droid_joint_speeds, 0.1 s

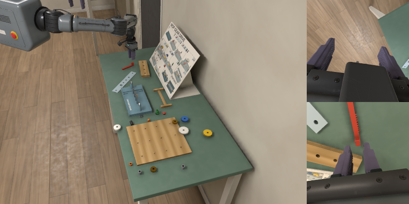R joints 75 59 -90 80 -75 -5 137, 498 -437 75, 0 0 -100, 44 90 0, 26. L joints 124 4 -114 76 -78 38 159, 530 19 372, 0 0 -100, 0 -100 0, 94. Torso joints 608. Base. Camera -939 -1300 1067, 69 33 -65, 43 -90 0

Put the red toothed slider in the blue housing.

[-0.19, -0.09, -0.05, -0.18, 0.24, -0.03, -0.15, 0.73, 0.00, -0.01, 0.00, -0.01, 0.00, 0.00, 0.00, 0.00, 0.000, 0.000, 0.000, 0.00]
